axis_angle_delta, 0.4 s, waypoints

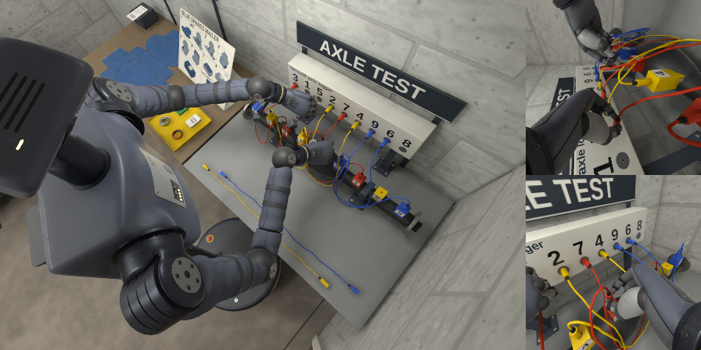R 580 52 196, 43 52 -74, 81 -59 5, 3, tips 15 34 124, 16 59 125, 7 45 63, -10 43 56, -22 42 51. L 613 183 225, 71 20 -67, -27 96 0, 3, tips 15 -35 124, 16 -59 125, 7 -45 63, -10 -43 56, -22 -42 51. Base. Camera 270 -334 1027, 7 42 -91, 88 -46 -14

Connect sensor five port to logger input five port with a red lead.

right position: -0.3 -0.2 -0.6; rotation: 0.51 0.86 0.00 3.0; gripper: 0.0; thumb: 0.2 0.7 -0.2; index: 0.1 -0.8 -0.3; middle: 0.0 0.0 0.0; ring: 0.0 0.0 0.0; little: 0.0 0.0 0.0
left position: 0.5 0.2 0.4; rotation: -0.22 0.69 0.69 2.6; gripper: 0.0; thumb: 0.1 -0.7 -0.2; index: 0.1 0.6 -0.2; middle: 0.0 0.0 0.0; ring: 0.0 0.0 0.0; little: 0.0 0.0 0.0
base: 0.0 0.0 0.0
